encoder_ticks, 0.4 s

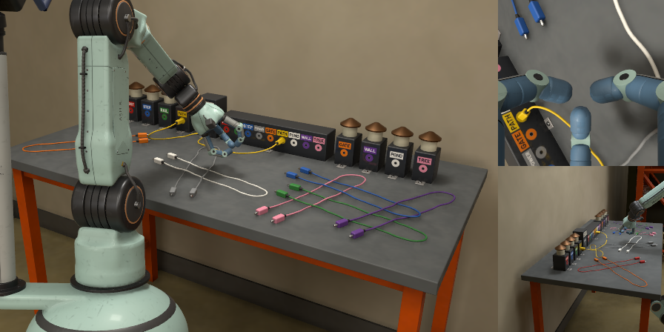R joints 17 -8 123 -49 49 -56, 348 -258 72, 1 -66 -75, 30 72 -63, 18, tips 0 -17 133, 15 8 132, -15 8 132. Torso joints 17. Base. Camera -1051 -278 582, 93 -1 -37, -1 -100 2
2240,1961,3444,1489,2611,1407,18,0,-17,133,15,8,132,-15,8,132,17,0,0,2048

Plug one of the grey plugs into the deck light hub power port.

2261,1966,3390,1694,2748,1553,18,0,-17,132,15,9,133,-14,9,132,17,0,0,2048
